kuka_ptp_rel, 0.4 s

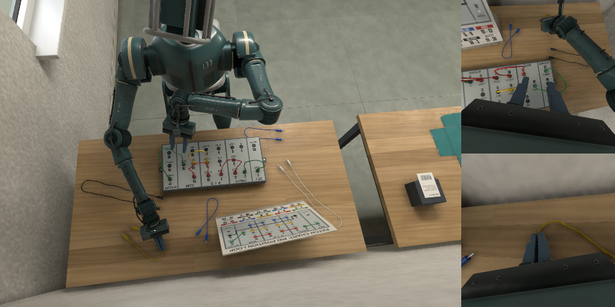R joints 63 21 -75 44 52 -27 22, 746 -201 16, 75 15 -65, 20 -98 0, 3. L joints 105 8 -85 111 76 -88 83, 394 -78 274, 47 -17 -87, -35 -94 -1, 38. Torso joints 368. Base. Camera 782 43 1243, -33 8 -94, 11 99 4

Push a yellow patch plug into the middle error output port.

R: PTP_REL {A1 3.14, A2 3.12, A3 -0.16, A4 6.75, A5 4.46, A6 -7.37, A7 -5.01}
R: GRIP(5.8)
